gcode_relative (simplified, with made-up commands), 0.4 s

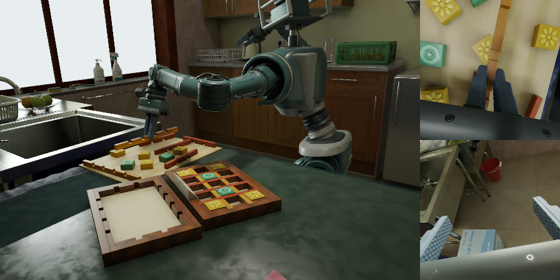R 402 -318 351, 84 16 -51, 12 -99 -11, 110. L 364 493 81, 7 32 -95, 98 -19 1, 11. Base. Camera -389 1304 391, 51 -81 -30, -85 -52 -4

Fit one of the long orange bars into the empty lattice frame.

T2 G91 G1 X-61.1 Y72.6 Z1.3 A-0.4 B-0.1 C15.6 S0.0
